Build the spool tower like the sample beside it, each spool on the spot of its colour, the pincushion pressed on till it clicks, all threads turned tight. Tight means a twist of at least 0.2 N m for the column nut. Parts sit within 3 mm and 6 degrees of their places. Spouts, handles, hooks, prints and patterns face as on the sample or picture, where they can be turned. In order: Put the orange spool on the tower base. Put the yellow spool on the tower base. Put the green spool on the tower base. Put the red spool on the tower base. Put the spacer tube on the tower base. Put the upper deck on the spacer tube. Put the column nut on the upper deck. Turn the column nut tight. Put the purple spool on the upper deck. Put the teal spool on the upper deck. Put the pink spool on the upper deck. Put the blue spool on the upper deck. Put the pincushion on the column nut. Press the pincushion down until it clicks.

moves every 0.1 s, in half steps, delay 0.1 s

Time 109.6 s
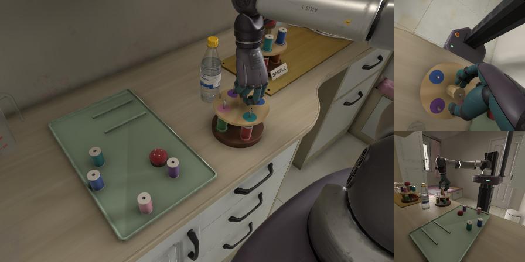C547 R533622400476590535550543425040t515519624i524575625m507574625r490540566l479539559e602560354

R507498505500346500500e512484490
R502498507501346498500e512484490
R500498506501346498500
R498500506500346500500e521488482
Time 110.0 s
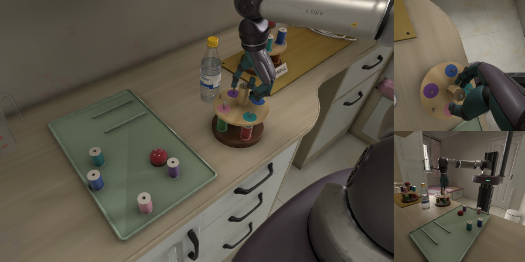C547 R533622400457590505590543488040t515519624i524575625m507574625r490540566l479539559e604557353

R498498506500346500500
R496498505500346500500e519496484
R494498504502346501500
R492498504502346501500e518508485
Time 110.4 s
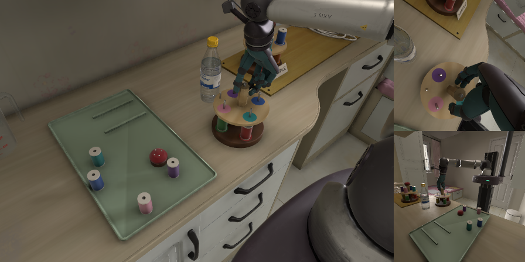C547 R533622400468590471568543560040t515519624i524575625m507574625r490540566l479539559e607555350

R491498501502346501500
R492498499502348501500t500506500i500495500m500494500e512520492
R492498497502364501500t500512500i500489500m500488500e506518496
R492498497502388501500i500489500e503518499
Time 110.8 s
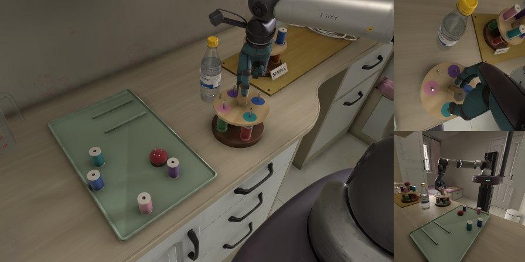C547 R532622400500590457500543590035t515522624i524572625m507571625r490540566l479539559e609556348

R495498496502430501500t500501499i499501500m500500499r500500499e503512499
R498498495500472500500t500505498i499501499m500499498r500500497l500500498
R501498496500520500500t500507498l501500497
R505498498500560500500t500510498i500495499m500494499r500500497
